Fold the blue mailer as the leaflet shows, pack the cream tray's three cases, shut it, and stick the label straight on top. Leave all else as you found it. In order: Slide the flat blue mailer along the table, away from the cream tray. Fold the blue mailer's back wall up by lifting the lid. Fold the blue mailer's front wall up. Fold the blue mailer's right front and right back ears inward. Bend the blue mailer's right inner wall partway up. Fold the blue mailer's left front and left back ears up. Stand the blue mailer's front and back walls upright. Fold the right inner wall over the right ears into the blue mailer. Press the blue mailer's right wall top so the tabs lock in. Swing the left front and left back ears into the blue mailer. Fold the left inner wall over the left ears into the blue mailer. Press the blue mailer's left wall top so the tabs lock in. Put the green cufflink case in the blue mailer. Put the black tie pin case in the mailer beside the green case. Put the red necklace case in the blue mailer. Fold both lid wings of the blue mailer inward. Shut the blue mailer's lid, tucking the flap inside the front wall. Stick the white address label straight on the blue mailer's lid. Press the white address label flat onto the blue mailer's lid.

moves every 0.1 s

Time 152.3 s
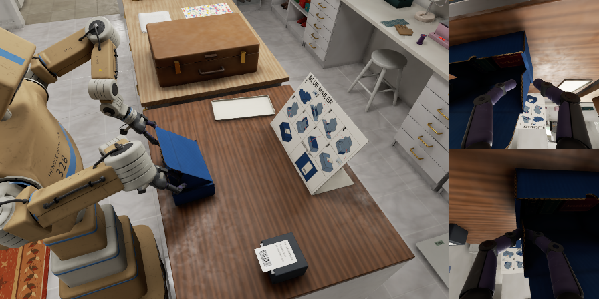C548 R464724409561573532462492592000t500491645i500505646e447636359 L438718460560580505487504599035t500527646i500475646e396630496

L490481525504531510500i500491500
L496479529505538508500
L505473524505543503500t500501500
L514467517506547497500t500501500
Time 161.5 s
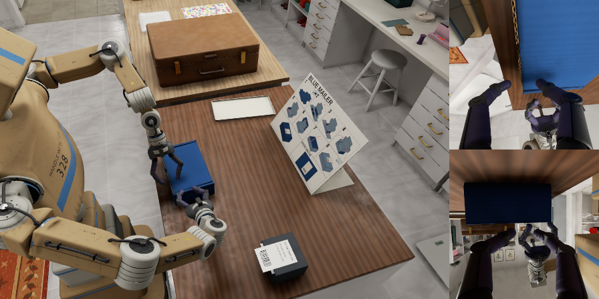C548 R470728403459533585409493458029t500478646i500524647e451670316 L451729420522588458593494536041t500528646i500471646e403644488

R509473464499502495500t500507498i500488497 L510482533492501500500t500496500
R518479455498505487500t500501500i500498499 L513485538491501499500t500495500i500505500
R528485450498509479500t500497501i500503501 L513486539490501499500t500499500
R537490446497513470500 L513487539490501499500t500495499i500505498
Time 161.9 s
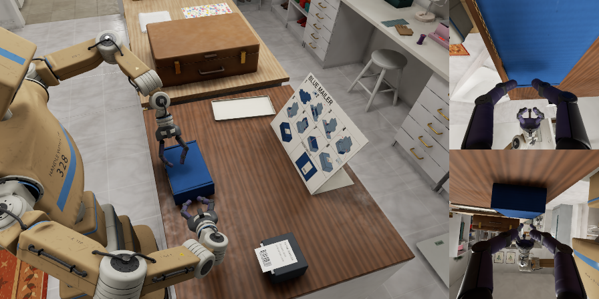C548 R476720388469540586407505464018t500482645i500517645e447658301 L456723432522583448594497535025t500521646i500480646e397644502

R542494444495515465500 L513488540490501499500t500498500i500502500
R544495441493516462500t500499501 L513488541490501499500t500497499i500505499
R544495441492517461500 L512488538491501499500t500501501i500498501
R543495441491517461500e466521462 L507492524494500499500t500497499i500504499e498504503
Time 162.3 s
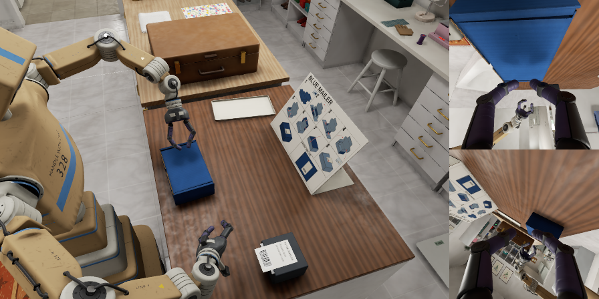C548 R498718360518551584419556484026t500478646i500521646e436651285 L463717450522573436594501533018t500518645i500483646e392647509

R542495442490517462500 L502496509t500501501i500499501
R540495442489517464500
R532494454490514470500 Li500498501
R520495474493509481500
